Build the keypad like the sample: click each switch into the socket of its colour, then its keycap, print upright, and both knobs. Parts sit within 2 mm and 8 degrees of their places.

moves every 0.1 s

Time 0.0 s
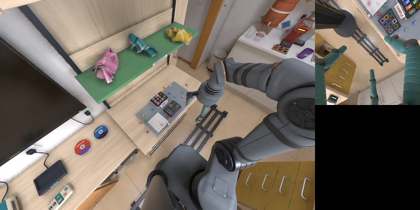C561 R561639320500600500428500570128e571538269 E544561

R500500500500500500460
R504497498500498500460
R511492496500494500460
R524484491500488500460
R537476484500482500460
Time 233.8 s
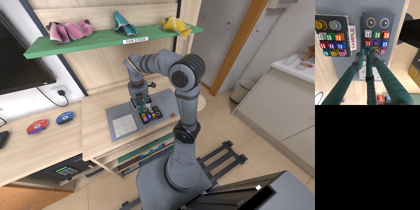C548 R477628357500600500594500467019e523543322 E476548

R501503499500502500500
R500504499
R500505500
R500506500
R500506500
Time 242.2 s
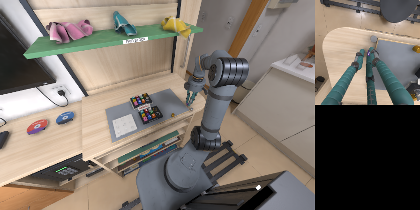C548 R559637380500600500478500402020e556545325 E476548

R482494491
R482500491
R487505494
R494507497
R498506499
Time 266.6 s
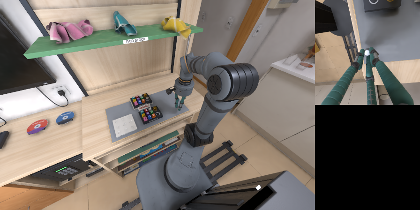C548 R534629363501600501412500547019e548541308 E476548

R436490485e487500502
R440492486
R448494488
R458497490
R469499493
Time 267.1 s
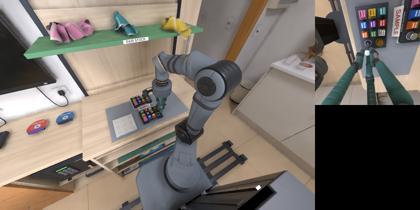C548 R506626356501600500412501547019e541541310 E476548

R481501496
R490502498
hold
hold
hold
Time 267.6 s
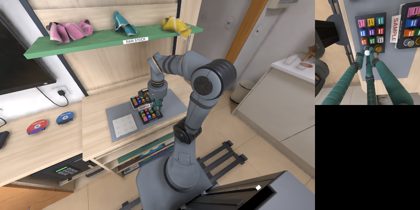C548 R502626355500600500412500547019e538541311 E476548

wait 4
R500501500
R500502500
R500504500
R500505500
R500505500
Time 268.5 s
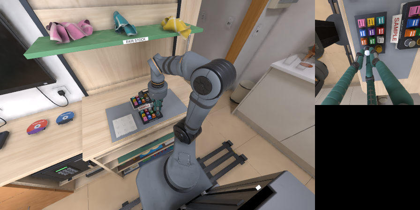C548 R502628356500600500412500547019e538541311 E476548

R500505500
R500506500
R500509500
R500510501
R500505501
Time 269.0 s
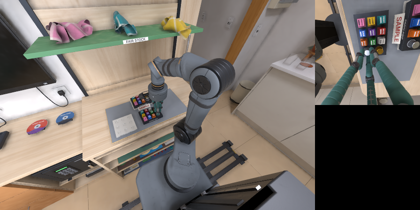C548 R502631355500600500412500547019e537541312 E476548

hold
hold
R499507500
R499510500
R499510501
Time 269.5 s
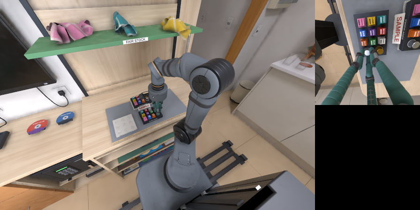C547 R502631356500600500412499547019e537541313 E476548

R499509501
R499505501
R499500500
R499499500
hold
hold
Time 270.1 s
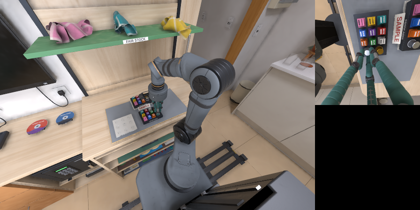C548 R502631355500600500412500547019e537541312 E476548

R499499500500500500510
hold
hold
hold
hold
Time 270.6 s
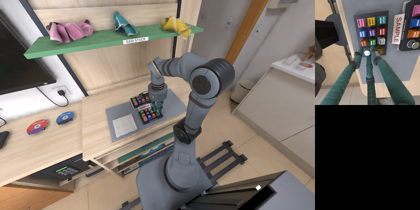C548 R502631355500600500412500547029e537541312 E476548

hold
R500495500
R500488500
R500487501
R500493500
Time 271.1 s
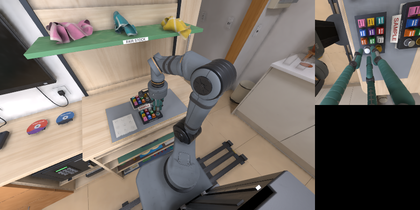C548 R502627356500600500412500547029e538541311 E476548

hold
hold
hold
R500492501500500500540
R499482501500500500540
R496469500500500500540
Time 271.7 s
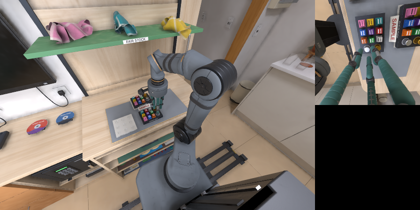C548 R502623356500600500412500547034e538541310 E476548

R493460500500500500540
R490463501499500500539
R487472501
R488483501
R491491501
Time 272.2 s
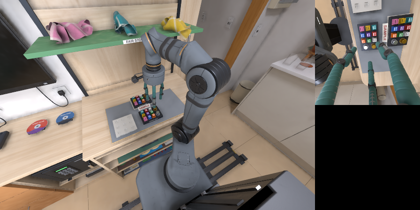C548 R497606356499600500412500547077e535541312 E476548

R495497501
hold
hold
hold
hold
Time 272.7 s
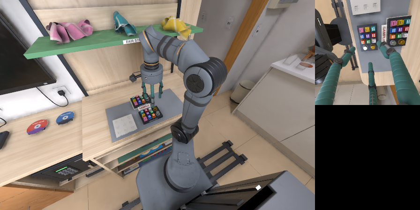C548 R495605356500600500412500547081e533541313 E476548

hold
hold
hold
hold
hold
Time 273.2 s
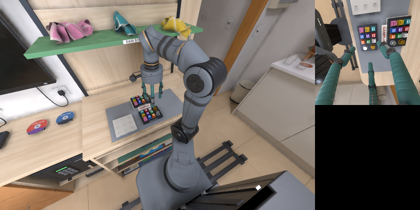C548 R495605356500600500412500547081e533541313 E476548

done
